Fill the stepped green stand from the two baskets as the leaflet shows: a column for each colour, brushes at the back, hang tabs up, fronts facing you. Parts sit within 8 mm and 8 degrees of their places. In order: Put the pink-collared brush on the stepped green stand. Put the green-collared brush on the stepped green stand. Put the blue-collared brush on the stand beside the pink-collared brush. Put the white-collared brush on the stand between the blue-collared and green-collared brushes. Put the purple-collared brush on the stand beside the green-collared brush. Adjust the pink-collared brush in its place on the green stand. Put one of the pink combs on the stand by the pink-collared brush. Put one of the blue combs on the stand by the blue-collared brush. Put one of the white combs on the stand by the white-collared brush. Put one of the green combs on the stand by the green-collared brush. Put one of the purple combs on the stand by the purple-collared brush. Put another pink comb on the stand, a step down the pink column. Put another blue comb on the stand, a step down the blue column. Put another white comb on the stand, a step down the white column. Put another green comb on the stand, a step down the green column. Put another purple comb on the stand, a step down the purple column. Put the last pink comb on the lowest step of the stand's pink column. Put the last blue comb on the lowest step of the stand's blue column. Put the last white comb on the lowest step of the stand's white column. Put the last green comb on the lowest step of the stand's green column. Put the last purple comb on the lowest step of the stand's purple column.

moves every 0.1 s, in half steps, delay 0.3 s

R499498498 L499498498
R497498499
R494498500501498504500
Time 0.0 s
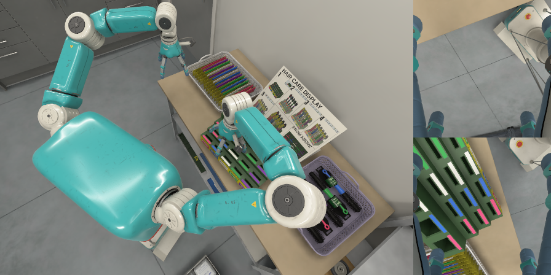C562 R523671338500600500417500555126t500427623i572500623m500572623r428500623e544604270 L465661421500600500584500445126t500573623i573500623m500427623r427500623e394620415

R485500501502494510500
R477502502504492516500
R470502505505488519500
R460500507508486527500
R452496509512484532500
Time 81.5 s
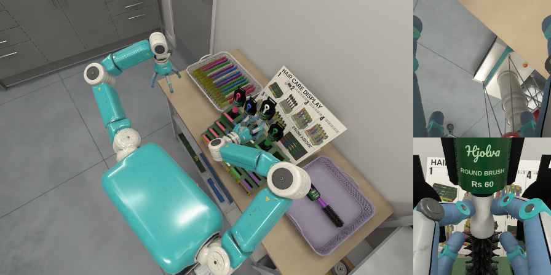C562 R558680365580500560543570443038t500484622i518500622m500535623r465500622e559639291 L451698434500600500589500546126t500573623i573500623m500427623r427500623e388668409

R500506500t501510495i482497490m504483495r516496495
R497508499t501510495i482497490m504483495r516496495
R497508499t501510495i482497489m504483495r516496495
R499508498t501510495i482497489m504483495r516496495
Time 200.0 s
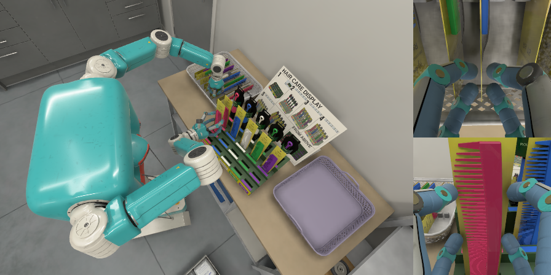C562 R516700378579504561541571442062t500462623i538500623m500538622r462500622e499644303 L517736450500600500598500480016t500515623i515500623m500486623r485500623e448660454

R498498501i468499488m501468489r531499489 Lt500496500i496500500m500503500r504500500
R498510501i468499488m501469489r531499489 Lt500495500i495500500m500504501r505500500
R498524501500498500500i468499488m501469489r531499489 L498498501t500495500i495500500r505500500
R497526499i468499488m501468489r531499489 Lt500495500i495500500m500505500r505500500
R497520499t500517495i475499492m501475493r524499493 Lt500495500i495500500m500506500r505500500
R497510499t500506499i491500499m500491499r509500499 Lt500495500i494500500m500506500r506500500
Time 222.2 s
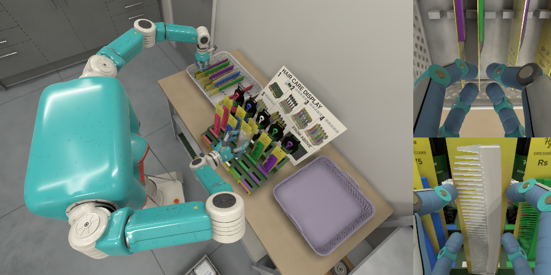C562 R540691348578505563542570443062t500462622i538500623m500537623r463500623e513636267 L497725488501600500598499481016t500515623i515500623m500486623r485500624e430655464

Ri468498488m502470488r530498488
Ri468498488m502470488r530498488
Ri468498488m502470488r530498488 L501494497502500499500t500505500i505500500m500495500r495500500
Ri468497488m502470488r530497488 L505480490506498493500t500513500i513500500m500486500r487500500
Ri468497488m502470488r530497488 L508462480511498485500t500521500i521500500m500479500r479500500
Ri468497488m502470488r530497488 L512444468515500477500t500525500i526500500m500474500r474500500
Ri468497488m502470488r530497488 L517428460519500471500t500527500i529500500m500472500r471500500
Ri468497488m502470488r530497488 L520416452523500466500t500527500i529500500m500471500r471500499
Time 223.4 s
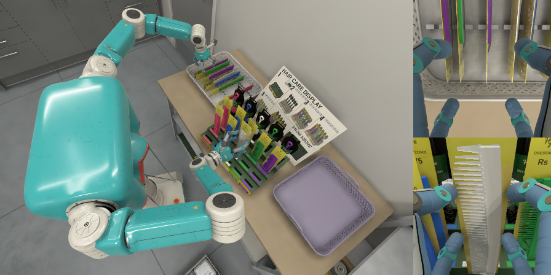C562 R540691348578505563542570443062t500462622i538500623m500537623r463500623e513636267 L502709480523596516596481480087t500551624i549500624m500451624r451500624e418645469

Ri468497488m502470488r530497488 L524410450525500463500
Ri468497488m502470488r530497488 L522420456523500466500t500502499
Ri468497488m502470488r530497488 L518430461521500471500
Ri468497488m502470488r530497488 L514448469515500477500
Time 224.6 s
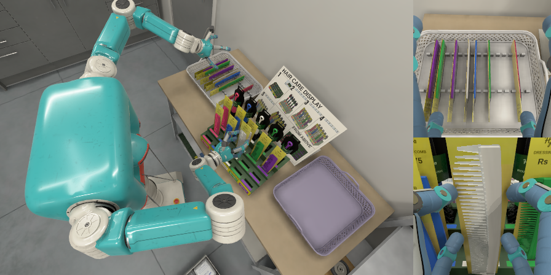C562 R539691348578505563542570443062t500462622i538500623m500537623r463500623e513636267 L513672460567558546574443465126t500573623i573500623m500427623r427500623e414636469

Ri468497488m503470488r530497488
Ri468497488m503470488r530497488
Ri468497488m503470488r530496488
Ri468496488m503470488r530496488 L499498498
Ri468496488m503470488r530496488
Ri468496488m503470488r530496488
Ri468496488m503470488r530496488
Ri468496488m503470488r530496488
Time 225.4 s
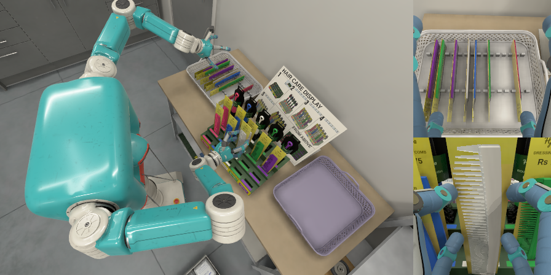C562 R539691348578505563542570443062t500462623i538500623m500537623r463500623e513636267 L513672460567559546574443465126t500573623i573500623m500427623r427500623e414636469

Ri468496488m503470489r530496489
Ri468496488m503470489r530496489
Ri468496488m503470489r530496489
Ri468496488m503470488r530496488
Ri468496488m503470488r529496488
Ri468496488m503470489r529496489
Ri468496488m503470489r529496489
Ri468496488m503471489r529496489 L498500501499500503500t500494500i495500500m500506500r505500500
Ri468496488m503471489r529496489 L499514498493500511500t500487500i488500500m500513500r512500500
Ri468496488m503471489r529496489 L504534499486500520500t500487500i488500500m500512500r512500500
Ri468496488m503471489r529496489 L508554499478500532500t500490500i489500500m500512500r511500500
Ri468496488m503471489r529496489 L510572498472500540500t500494500i489500500m500512500r511500500
Ri468496488m503471489r529496489 L511582496467500549500t500495500i489500500m500512500r511500500
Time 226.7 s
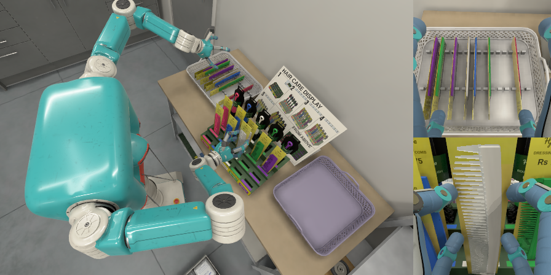C562 R539691348578505563542570443062t500462623i538500623m500537623r463500623e513636267 L513674460565562545576445466121t500567623i567500624m500433623r433500624e415636469

Ri468496488m503471489r529496489 L511588496464500552500t500496500i489500500m500512500r511500500
Ri468496488m503471489r529496489 L513590495464500552500t500495500i489500500m500512500r511500500
Ri468496488m503471489r529496489 L511592496465500549500t500493500i488500500m500512500r511500500
Ri468496488m503471489r529496489 L509588496470500541500t500491500i488500500m500512500r511500500
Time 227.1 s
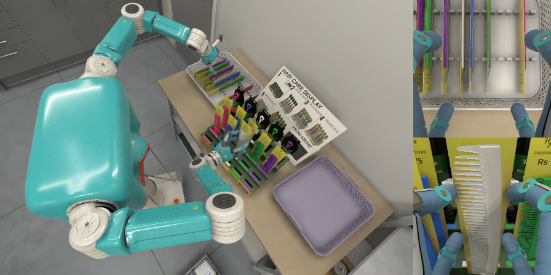C562 R539691348578505563542570443062t500462623i538500623m500537623r463500623e513636267 L515690459543585530590464476095t500556623i553500623m500448623r447500624e424641467

Ri468496488m503471489r529496489 L506582500480500531500t500491500i488500500m500512500r512500500
Ri468496488m503471489r529496489 L503564501489500517500t500491500i488500500m500512500r513500500
Ri468496488m503471489r529496489 L498544501496500506500t500488500i487500500m500512500r513500500
Ri468496488m503471489r529496489 L496520501499500503500t500488500i487500500m500512500r513500500
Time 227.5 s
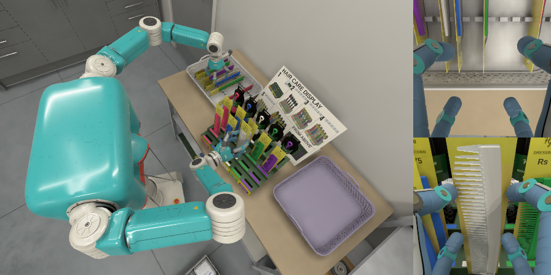C562 R540691348578505563542570442062t500462623i538500623m500537623r463500623e513636267 L517710458509599506598493481074t500548623i540500623m500461623r459500624e441651460

Ri468496488m503471489r529496489 L498504501t500488500i487500500m500512500r513500500
Ri468496488m503471489r529496489 Lt500488500i489500500m500511500r512500500
Ri468496488m503471489r529496489 Lt500488500i493500499m500506500r507500499
Ri468496488m503471489r529496489 Lt500488500i495500499m500504499r505500499
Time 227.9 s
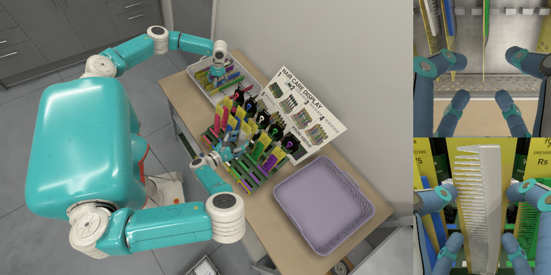C562 R539691348578505563542570443062t500462623i538500623m500537623r463500623e513636267 L517721458500600500598500481047t500535623i526500624m500475623r473500624e446656456

Ri468496488m503471489r529496489 Lt500497499i494500498m500506498r507500498
Ri469496488m503471489r529496489 Lt500492495i484500492m500516492r516500492
Ri469496488m503471489r529495489 Lt500497499i497500499m500503499r503500499
Ri468496488m503471489r529495489 Lt500490496i490500494m500510494r510500494
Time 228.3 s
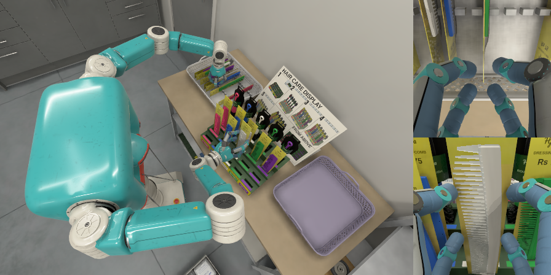C562 R540691348578505563542570443062t500462623i538500623m500537623r463500623e513636267 L517721458500600500598500481024t500521623i516500623m500484623r484500623e446657456

Ri468495488m504471489r529495489 Lt500486494i484500489m500516489r516500489
Ri469495488m504471489r529495489 Lt500501502i507500503m500494503r493500503
Ri469495488m504471489r529495489 Lt500503502i501500501m500501500r499500501
Ri469495488m504471489r529495489 Lt500505502i504500502m500498501r496500502
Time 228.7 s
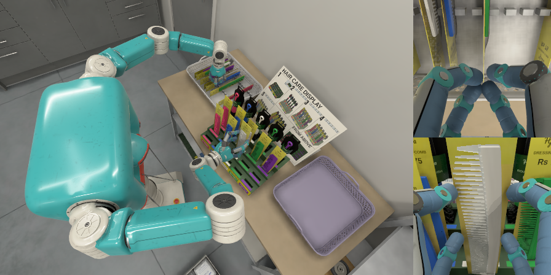C562 R540691348578505563542570443062t500462623i538500623m500537623r463500623e513636267 L517721458500600500598500481009t500514621i508500620m500491620r492500620e446657456

Ri469495488m504471489r529495489 Lt500503502i506500503m500495502r494500503
Ri469495488m504472489r529495489 Lt500502502
Ri469495488m504472489r529495489 Lr495500502
Ri469495488m504472489r529495489
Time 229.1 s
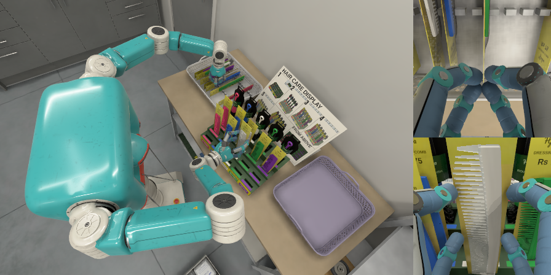C562 R540691348578505563542570443062t500462623i538500623m500537623r463500623e513636267 L517721458500600500598500481009t500513621i509500620m500491621r491500621e446657456

Ri469495488m504472489r529495489
Ri469495488m504472489r529495489
Ri469495488m504472489r528495489
Ri469495488m504472489r528495489
Ri469495488m504472489r528495489
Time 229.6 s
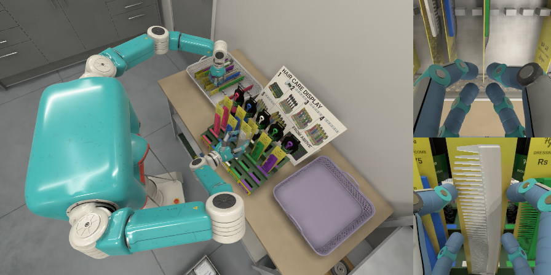C562 R540691348578505563542570443062t500462623i538500623m500537623r463500623e513636267 L517721458500600500598500481016t500515623i515500623m500486623r485500623e446656456

Ri469495488m504472489r528495489
Ri469495488m504472490r528495489
Ri469495488m504472490r528495489
Ri469495488m504472490r528495489
Ri469495488m504472490r528495489
Ri469495488m504472490r528495489
Ri469495488m504472490r528495489
Ri469495488m504472490r528495489
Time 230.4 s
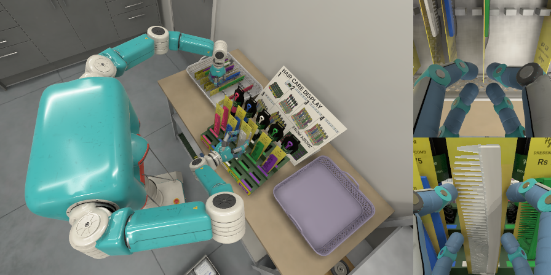C562 R540691348578505563542570443062t500462623i538500623m500537623r463500623e513636267 L517721458500600500598500481016t500515623i515500623m500486623r485500623e446656456

Ri469495488m504472490r528495489
R497498499499500503500i469495488m504472490r528495489 L497500499
R496500500498500505500i469495488m504472490r528495489 L497504497
R496500500498500505500i469495488m504472490r528495489 L495508498
R496500500497500503500i469495488m504472490r528495489 L495508498
R497500499495502504500t500522493i469495488m504472490r528495489 L497508497
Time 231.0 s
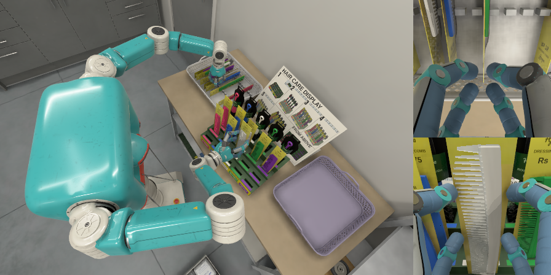C562 R539691348578506563541571442062t500462623i538500623m500537623r463500623e513636267 L517721458500600500598500481016t500515623i515500623m500486623r485500623e446657456

R497500497496502506500i469495488m504472490r528495489 L497506497
R495500498498500505500i469495488m504472490r528495489 L497506497
R496500500498500505500i469495488m504472490r528495489 L497506497
R496502501i469495488m504472490r528495489 L497506497
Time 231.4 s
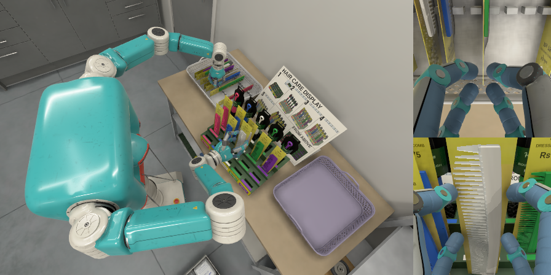C562 R539692348578511562538570440062t500462623i538500623m500537623r463500623e513635267 L517724457500600500598500481016t500515623i515500623m500486623r485500623e446658456

R498504501i469495488m504472490r528495489 L496506500499500498500
R497508499i469495488m504473490r528494489 L496506500
R497508499i469495488m504473490r528494489 L497506499
R497508499i469495488m504473490r528494489 L497508497
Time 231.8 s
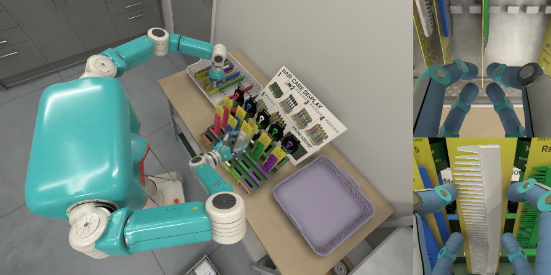C562 R539693348578514562536571439062t500462623i538500623m500537623r463500623e513634266 L516726456500600500598500481016t500515623i515500623m500486623r485500623e446659456

R499506498i469494488m504473490r528494489 L497508497
R499506498i469494488m504473490r528494489 L497506497
R497506499i469494488m505473490r528494489 L497506497
R498508501i469494488m505473490r528494489 L495506498
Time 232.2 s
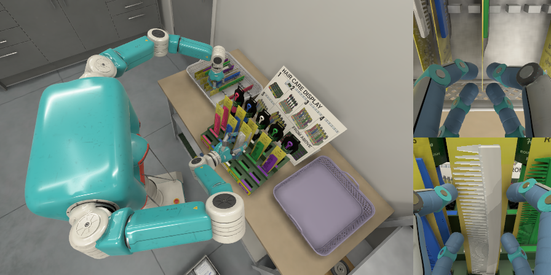C562 R539696348578514562536571439062t500462623i538500623m500537623r463500623e513636267 L516728456500600500598500481016t500515623i515500623m500486623r485500623e445660456

R498508501i469494488m505473490r528494489 L495506498
R497508499i469494488m505473490r528494489 L496506500
R497506499i469494488m505473490r528494489 L495506498
R497506499i469494488m505473490r528494489 L495506498
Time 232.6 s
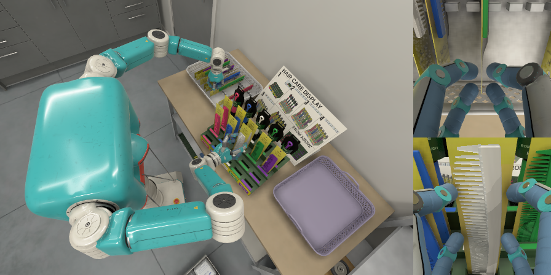C562 R539698348578514562536571439062t500462623i538500623m500537623r463500623e513637267 L516730456500600500598500481016t500515623i515500623m500486623r485500623e445661456

R497506499i469494488m505473490r528494489 L497506497
Ri469494488m505473490r528494489 L497506497
Ri469494488m505473490r527494489 L495506498
Ri469494488m505473490r527494489 L495506498
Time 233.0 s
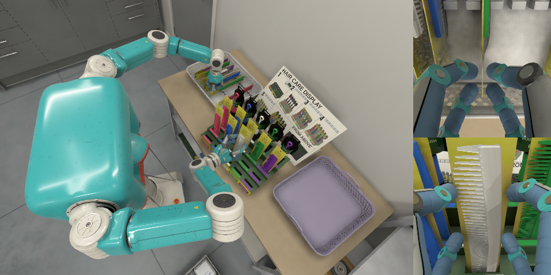C562 R539700348578514562536571439062t500462623i538500623m500537623r463500623e513639268 L515732455500600500598500481016t500515623i515500623m500486623r485500623e444661456

Ri469494488m505473490r527494489 L496506500
Ri469494488m505473490r527494489
Ri469494488m505473490r527494489
Ri469494488m505473490r527494489
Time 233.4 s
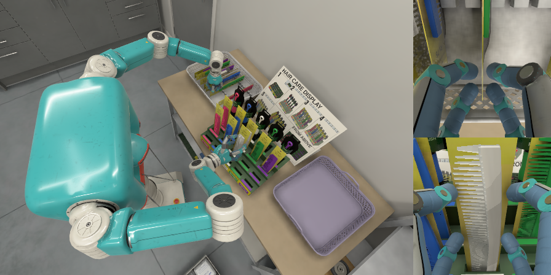C562 R539700348578514562536571439062t500462623i538500623m500537623r463500623e513640268 L515734455500600500598500481016t500515623i515500623m500486623r485500623e444662456

Ri469494488m505473490r527494489
R500500500i469494488m505473490r527494489 L499498498
R500512500i469494488m505473490r527494489 L499500498500502500500
R498524501499500498500i469494488m505473490r527494489 L499502498t500495500i495500500m500504500r505500500
R497526499i469494488m505473490r527494489 L500502500
R497518499t500516496i477497494m503481495r520497494 Lt500495500i494500500m500504500r505500500
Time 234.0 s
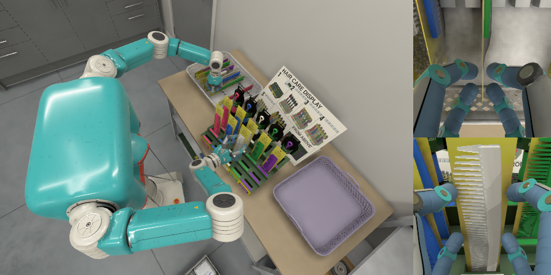C562 R539700348578514562536571439062t500462623i538500623m500537623r463500623e513640268 L514734455500600500598500481016t500515623i515500623m500486623r485500623e444663456

R497510499t500505499i493499499m501494499r506499499 Lt500495500i494500500m500505500r506500500
Rt500499500i501500500m500501500r499500500 Lt500495500i494500500m500505500r506500500
Rt500498500i502500500m500503500r497500500 Lt500495500i498500500m500505500r506500500
Rt500497500i503500500m500504500r496500500 Lt500498499i496500498m500502499r503500498
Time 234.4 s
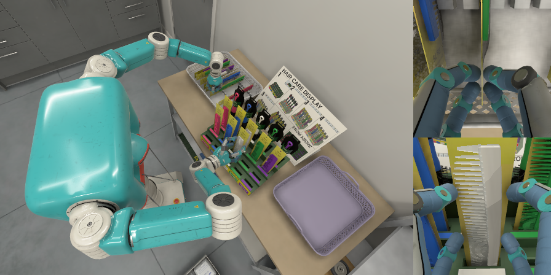C562 R539706348578514562536570439062t500462623i538500623m500537623r463500623e513645269 L515735455500600500598500480008t500510623i511500624m500489623r489500623e445663455

Rt500497500i503500500m500506500r494500500 Lt500490494i484500490m500514491r515500490
R494496496t500491500i508500500m500509500r490500500 L500492500t500482487i473500480m500524482r526500480
R478496482i508500500e500498496 L500472500t500478484i468500474m500529476r531500474
R462490467503500503500t500496500i504500500m500504500r495500500e503492484 L498450501
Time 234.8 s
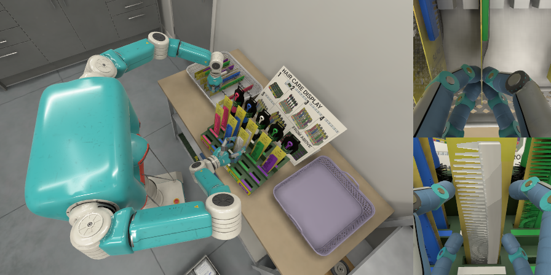C562 R539706348578514562536570439067t500459623i541500623m500539623r461500623e513645269 L515735455500600500598500480003t500508624i509500625m500491624r492500625e445663455

R454464457516502520500t500497500i504500500m500505500r495500500e505478457 L497430499t500480485i470500475m500527478r529500476
R460440457531504537500e506464431 L497414497
R478428465545508558500 L499392492498502501500m500527479
R493426475554510571500 L497378486496504500500
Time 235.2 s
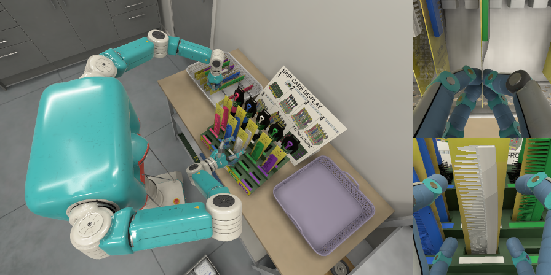C562 R535706344578514562536571439083t500451623i548500623m500547623r453500623e513644267 L515730455500600500598500480000t500506623i506500623m500494622r494500623e444661456

R500424478559514578500 L495372474492506501500
R501424480557516579500 L494374462489508500500
R501426480555518580500e476462419 L494380449485512499500
R501426480554522580500 L492386439480514499500
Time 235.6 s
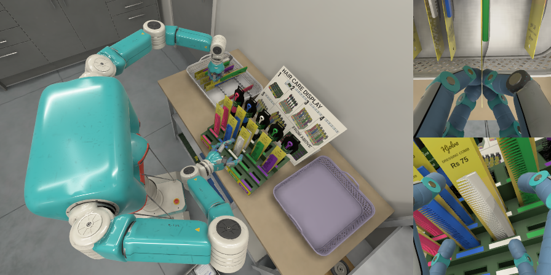C562 R530692337573525563499594465088t500449623i550500623m500551623r450500623e514636249 L515709453500600498598499479000t500506622i506500623m500494622r494500623e442650459

R501426480550526582500 L489390431478516500500
R501426480548528582500 L490392429480516497500
R501426480545532581500 L490394427480516497500
R503426480543534582500 L489396425477516496500
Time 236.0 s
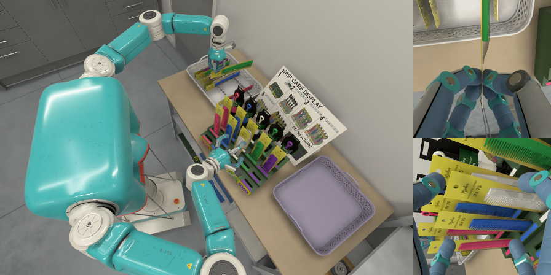C562 R530677333564538567442581509088t500449623i550500623m500551623r449500623e509628231 L513683443500599487596496471000t500506622i506500623m500494622r494500623e443641459

R503428480540536583500 L490400421477518496500
R503428480536538585500 L490406416476518494500
R501428480534540585500 L489416408474516495500
R500428483532542584500 L486426401474516493500
